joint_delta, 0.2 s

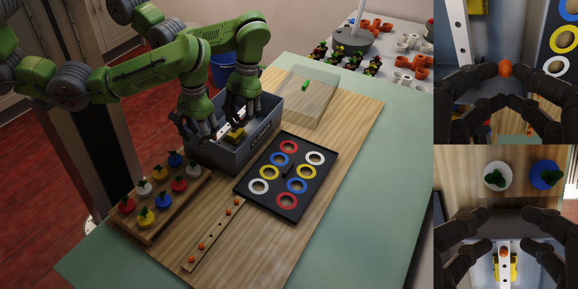R joints -33 -18 77 53 119 148 -27, 421 24 156, 0 -1 -100, -100 0 0, 30, tips 18 -23 147, 18 23 147, -18 23 147, -18 -23 147. L joints -2 -16 73 58 132 150 -54, 488 130 166, 0 -21 -98, 100 0 0, 11, tips 18 13 146, 18 -15 146, -18 -5 146, -18 7 146. Torso joints 804. Base. Camera 857 -464 774, -43 56 -71, 82 58 -3

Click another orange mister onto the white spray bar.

R444604411477528470581501t500499500i500500500m500500500r500500500 L579425568489496501416489t500496498i500505498m500506497r500494497 T496 B500500500
